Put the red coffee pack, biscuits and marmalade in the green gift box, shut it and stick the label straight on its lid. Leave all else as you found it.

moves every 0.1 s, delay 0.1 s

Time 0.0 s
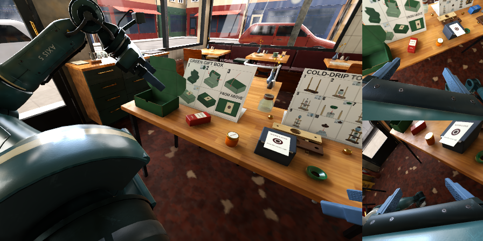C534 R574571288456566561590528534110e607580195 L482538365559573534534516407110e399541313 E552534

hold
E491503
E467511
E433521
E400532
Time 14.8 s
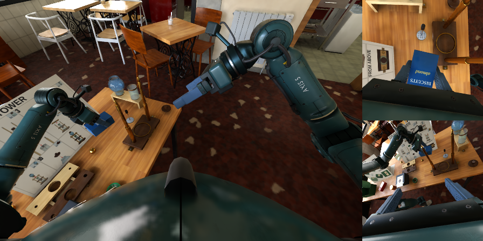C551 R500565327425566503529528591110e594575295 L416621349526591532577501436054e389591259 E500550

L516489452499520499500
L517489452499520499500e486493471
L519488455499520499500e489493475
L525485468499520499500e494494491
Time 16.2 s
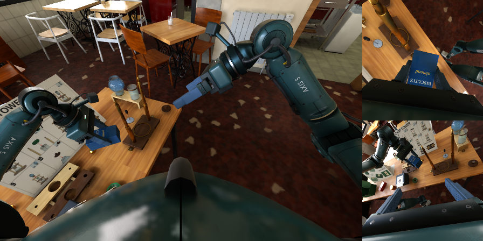C551 R500565327425566503529528591110e594575295 L435609324539591514534500406054e383588253 E500550

B480503503
B472505505
B465506506
B459507507
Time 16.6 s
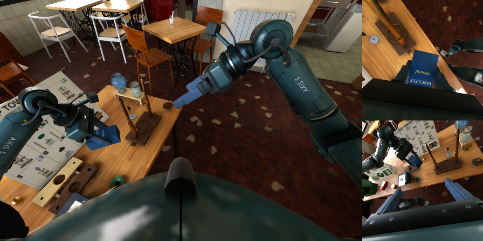C551 R500565327425566503529529591110e593575293 L435610324539591514534500406054e383588251 E500550

B452507508
B446508509
B442509510
B438510510
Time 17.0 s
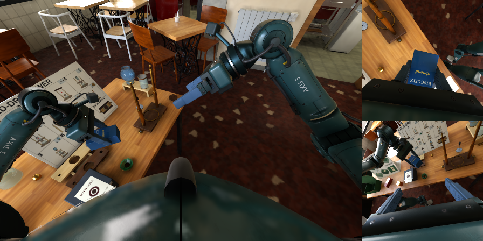C551 R500565327425566503529528591110e593575292 L435609324539591514534500406054e383588249 E500550

B434510511
B431510512
L500499499 B429510512
B428511512
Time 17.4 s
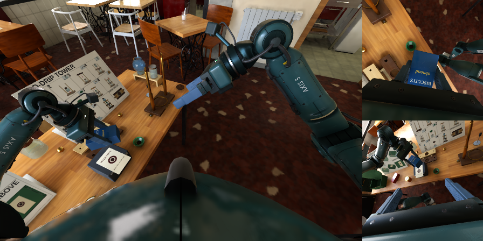C551 R500565327425566503529528591110e594575295 L435609324539591514534500406054e383588253 E500550

B429511512
B430511512
B432510511
B436510511
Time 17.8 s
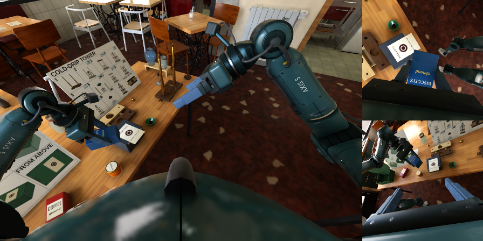C551 R500565327425566503529528591110e593575292 L435609324539591514534500406054e383588249 E500550

B439509510
B444509509
B449508509
B455507508
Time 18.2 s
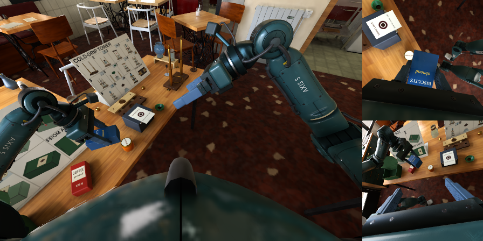C551 R500565327425566503529528591110e593575293 L435609324539591514534500406054e383588250 E500550

B461506507
B468505505
B476504504
B484503502
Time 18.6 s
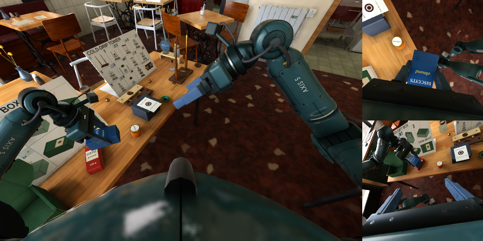C551 R500565327425566503529528591110e594575295 L435609324539591514534500406054e383588252 E500550

B492501501
B497501503
B500502510
B499504519
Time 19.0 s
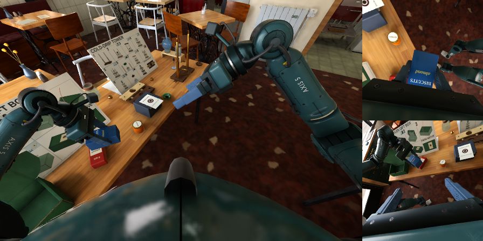C551 R500565327425566503529528591110e593575296 L435609324539591514534500406054e383588253 E500550

B498506529
B497509538
B497511546
B496512554
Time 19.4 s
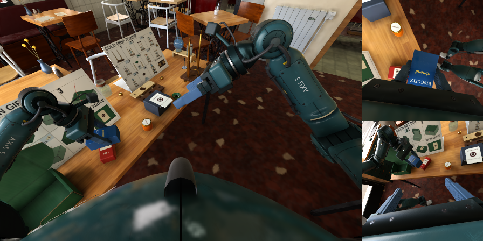C551 R500565327425566503529528591110e592575297 L435609324539591514534500406054e382588251 E500550

B495514561
B495515567
B495516572
B494517576
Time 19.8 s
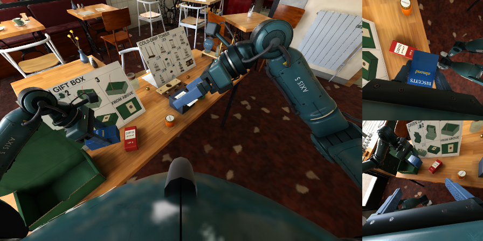C551 R500565327425566503529528591110e591575298 L435609324539591514534500406054e382588250 E500550

B494518580
B494518582
B494518583
B494518582
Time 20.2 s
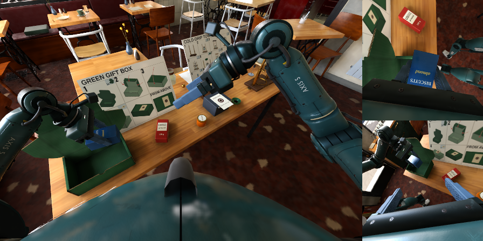C551 R500565327425566503529528591110e591575298 L435609324539591514534500406054e382588249 E500550

B494517580
B494517578
B494517575
B495516570
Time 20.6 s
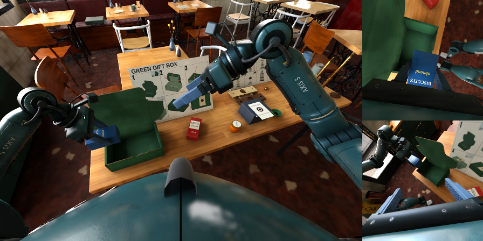C551 R500565327425566503529528591110e591575298 L435609324539591514534500406054e381588249 E500550

B496514563
B496512556
B497511549
B497509542
